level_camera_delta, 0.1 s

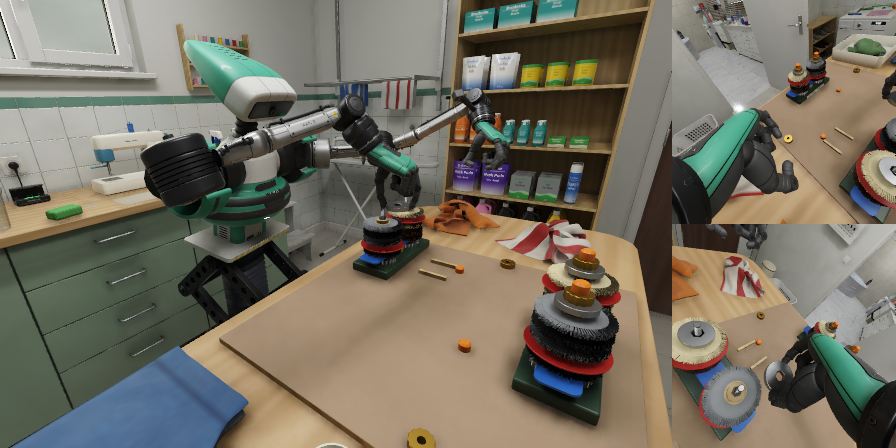R 132 215 699, 3 100 7, 97 -1 -24, 31, tips 15 15 124, 15 76 125, 7 45 62, -10 42 56, -22 42 51. L 369 183 860, -37 91 -20, -46 1 89, 24, tips 16 -20 107, 16 -74 108, 6 -43 74, -10 -40 66, -21 -39 60. Base. Camera 413, -1 35 94, 100 3 0

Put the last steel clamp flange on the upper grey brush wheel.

R489486523500500501484t501515498i501486497m500500500r500500500l501500500 L500500500500500500501t501500500i500500500m500500500r500500500l500500500 B500500500
